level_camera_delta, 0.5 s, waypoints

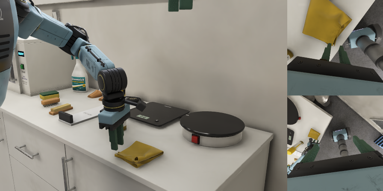R 65 -27 517, 0 100 0, 6 0 -100, 110. L -88 378 778, 3 100 6, -42 6 -91, 25. Camera 432, 0 27 96, 100 1 0

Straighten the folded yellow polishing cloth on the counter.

R500500500500500500500 L503509503490502505493
